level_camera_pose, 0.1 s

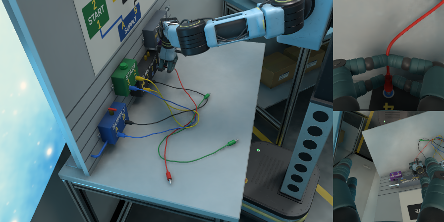R 299 225 1189, 0 100 0, -53 0 -85, 112, tips 19 -66 131, 19 66 131, -19 66 131, -19 -66 131. L -49 786 1108, -8 100 3, -31 0 -95, 0, tips 18 4 105, 19 -6 105, -19 -12 107, -19 12 107. Base. Camera 835, -5 68 73, 100 7 0
R575556547500600500447500415112t500500500i500500500m500500500r500500500 L488697527492600503469500405000t500500500i500500500m500500500r500500500 B500500500

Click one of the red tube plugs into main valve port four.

L486696528492600503469500405000t500487487i500520479m500523476r500477476
